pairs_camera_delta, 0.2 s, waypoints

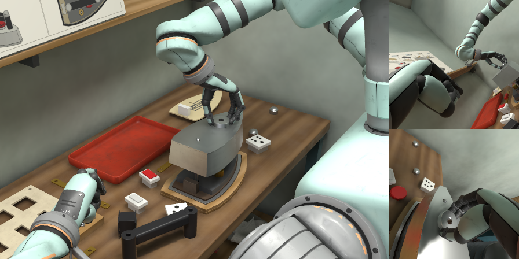R 55 -22 1092, 0 90 43, 96 -12 27, 28, tips 12 18 104, 20 60 105, 5 59 105. L -146 95 814, 17 6 98, -14 99 -4, 0, tips 18 -37 67, 15 -39 104, 5 -37 62. Base. Camera 650, 3 -87 -49

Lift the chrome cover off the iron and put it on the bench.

R: position x=+1 y=-24 z=-14 rotation rx=-0.1 ry=+0.0 rz=+0.0 grip=-14 thumb thumb_x=+3 thumb_y=+25 thumb_z=-9 index index_x=-2 index_y=-14 index_z=-4 middle middle_x=+0 middle_y=-12 middle_z=-5 | L: position x=+0 y=+0 z=+0 thumb thumb_x=+0 thumb_y=+0 thumb_z=+0 index index_x=+0 index_y=-1 index_z=+1 middle middle_x=+0 middle_y=+0 middle_z=+0
